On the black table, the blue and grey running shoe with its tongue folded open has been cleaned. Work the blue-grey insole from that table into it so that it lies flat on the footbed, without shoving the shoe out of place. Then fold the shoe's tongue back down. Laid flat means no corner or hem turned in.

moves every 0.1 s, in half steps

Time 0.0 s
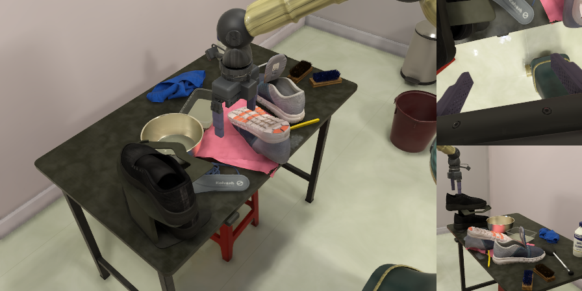C543 R508653430500600500564500577110e580564419

R500500500500500500496
R502506504501498502500
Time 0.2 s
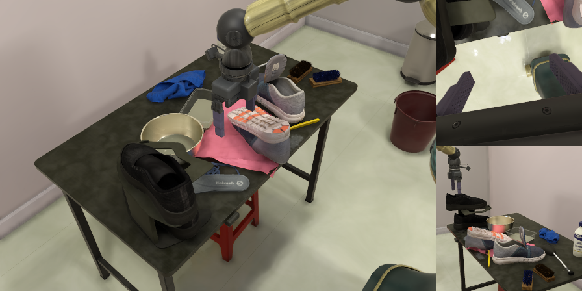C543 R508653430500600500564500577106e580564419

R504516509503494505492
R506532517505488511500
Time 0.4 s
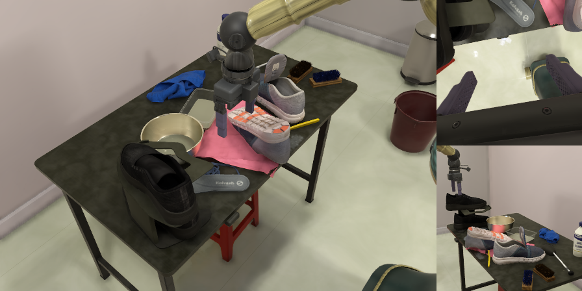C543 R508655431497600501562501579098e580563419

R507544523507484514489
R508556527506480517500
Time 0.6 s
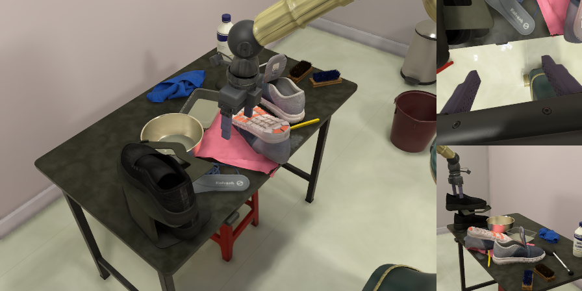C543 R509661434491600503556502583087e581563420

R510566531508476521489
R511572532510476522500
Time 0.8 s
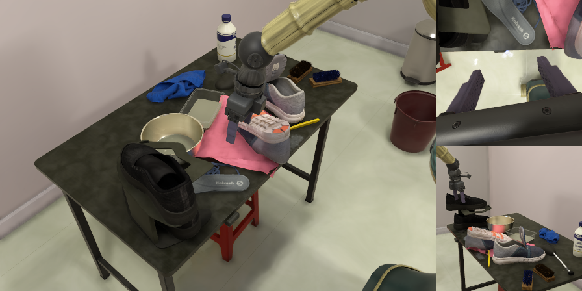C543 R510668438483598505548504588076e582563423

R510572531510476522497
R508570527508474523500
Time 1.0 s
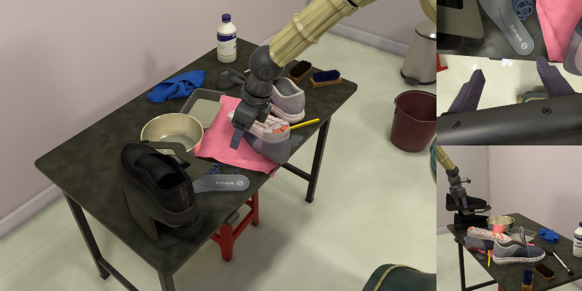C543 R511676441474596507539504592073e582564425

R506568526508474523500
R505568524508476523500
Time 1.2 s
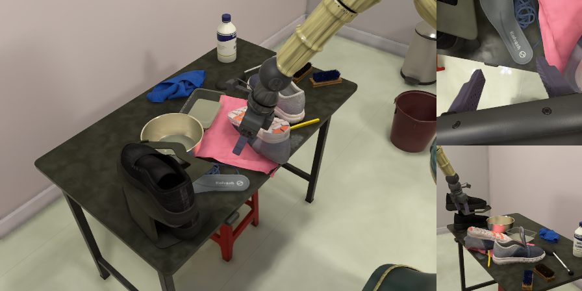C543 R512684444466594507530504595073e581567429

R504568518508476523500
R503564516510476522500
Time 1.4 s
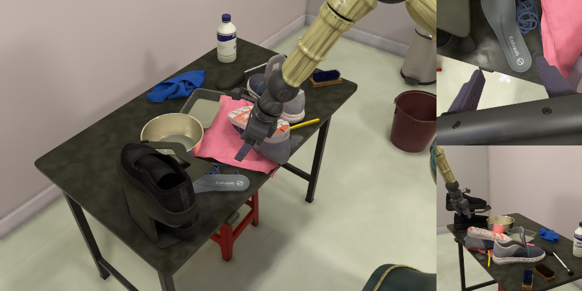C543 R512691445458590506521503598073e580571433

R502556514509480520500
R502544510505484515500
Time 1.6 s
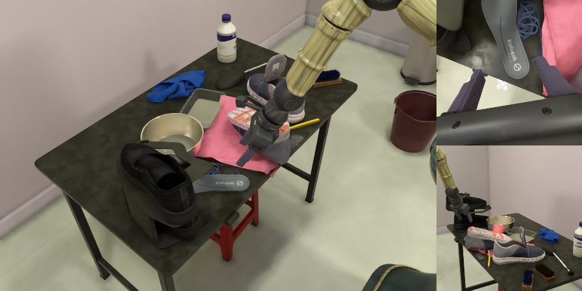C543 R513697447451587506514501599073e578575435

R503532507503488512500
R501518506503492507500
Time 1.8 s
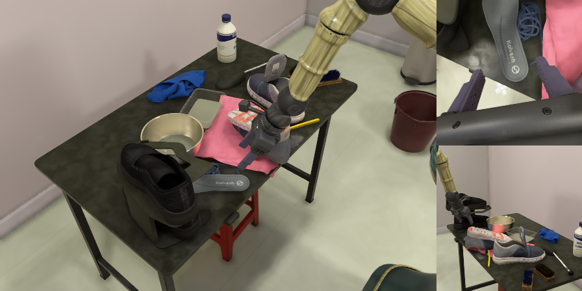C543 R513700448447585505510500600073e577579438

hold
R499500498
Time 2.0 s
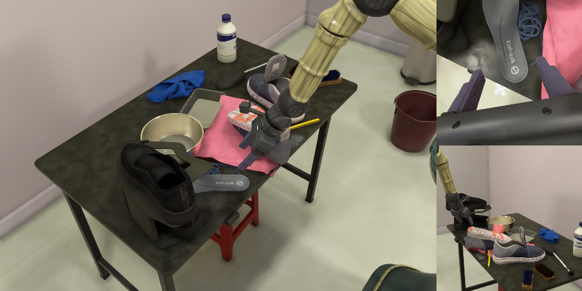C543 R513701448447585505509500600073e576580438

hold
hold
R496510500
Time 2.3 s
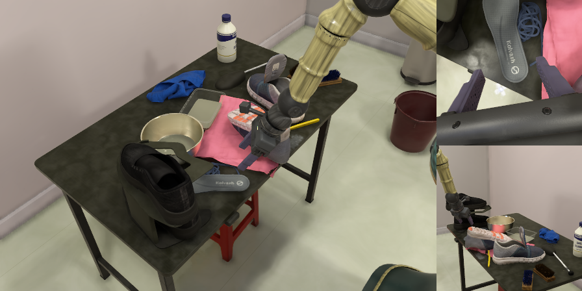C543 R513701448447585505509500600073e576580438

R487526502
R479546503
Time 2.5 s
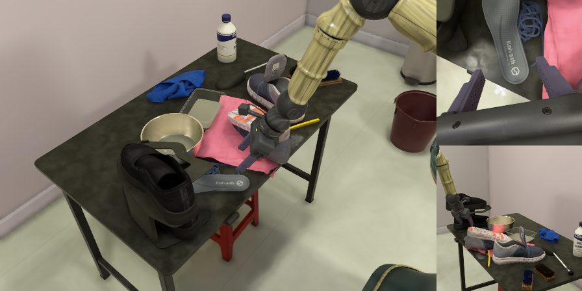C543 R511703448447585505509500600073e575582438

R473562504
R470566503
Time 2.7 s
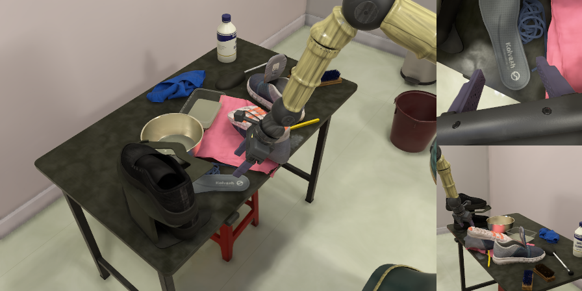C543 R509710448447585505509500600073e572589439

R475560503
R483548501
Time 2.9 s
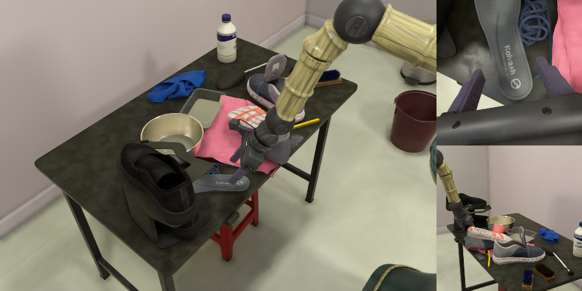C543 R505717448447585505509500600073e570596439

R489536501
R494528501
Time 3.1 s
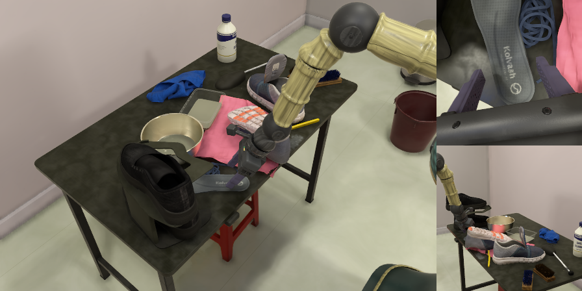C543 R504721448447585505509500600073e569600439

R496526502
R498528501
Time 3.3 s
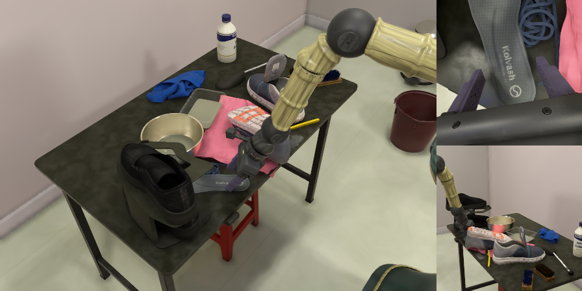C543 R504724449447585505509500600073e568603439

R496526500
R497518499
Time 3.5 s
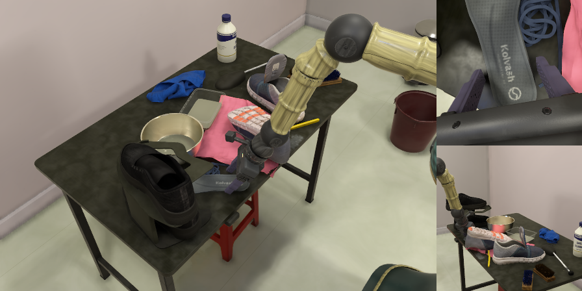C543 R503727449447585505509500600073e567606439

hold
R500502500
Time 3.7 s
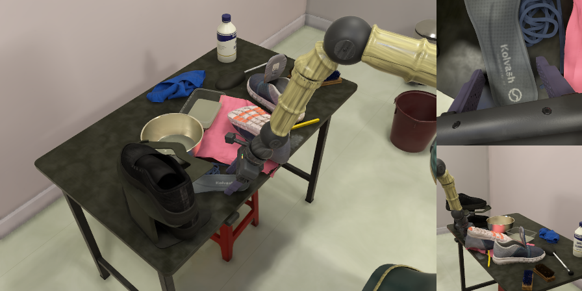C543 R503728449447585505509500600073e567607439

hold
R500502500500500500494
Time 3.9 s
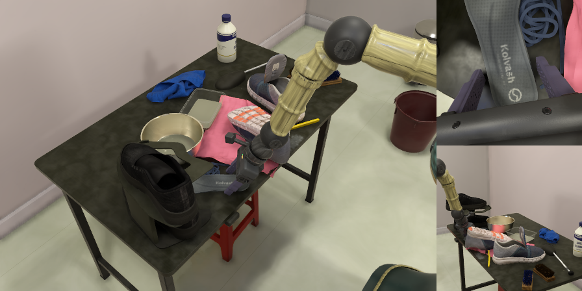C543 R503728449447585505509500600073e567607439

hold
R500500500500500500494
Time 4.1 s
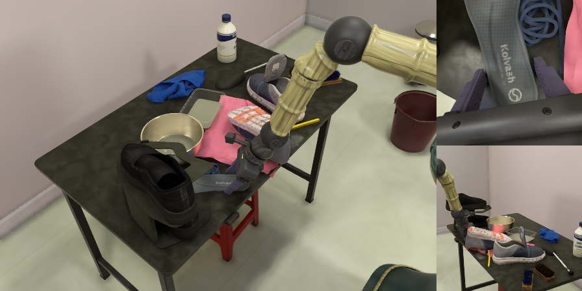C543 R503728449447585505509500600063e567607439

hold
R500500500500500500494
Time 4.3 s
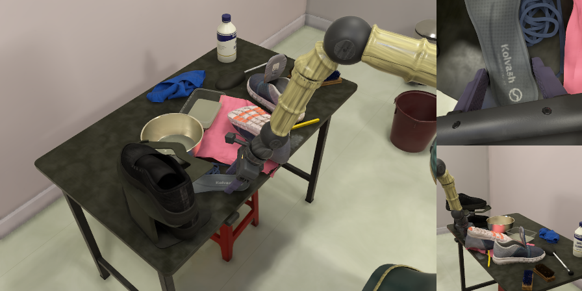C543 R503728449447585505509500600057e567607439

hold
R500500500500500500494
